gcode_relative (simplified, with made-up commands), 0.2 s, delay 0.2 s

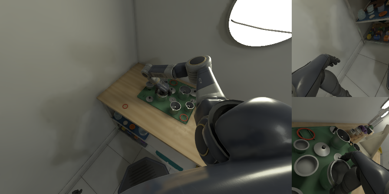R 512 -357 868, 0 0 -100, -58 -81 0, 85, tips 15 -3 125, 23 96 126, 7 99 126, -10 40 66, -21 39 60. L 140 363 633, 0 0 -100, -100 -10 0, 96, tips 15 12 123, 21 -106 124, 4 -106 125, -13 -107 122, -28 -104 102. Base. Camera 100 -31 1493, 55 -25 -80, -41 -91 0

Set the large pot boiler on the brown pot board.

T1 G91 G1 X0.0 Y0.0 Z0.0 A0.0 B0.0 C0.0 S64.5
T1 M100 (thumb) 0.8 19.5 0.7
T1 M100 (index) 0.3 1.6 0.8
T1 M100 (middle) 0.0 1.7 0.0
T1 M100 (ring) 0.0 1.0 -1.9
T1 M100 (little) -0.3 1.1 -2.1
